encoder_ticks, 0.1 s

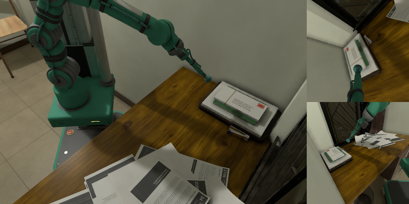R joints -80 -5 23 99 -5 19 -127, 171 649 194, 12 70 -71, 42 -68 -60, 40. Torso joints 381. Camera 873 355 833, -67 5 -74, 7 100 0
1135,1996,2314,3178,1994,2269,607,40,381

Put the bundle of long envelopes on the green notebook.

done
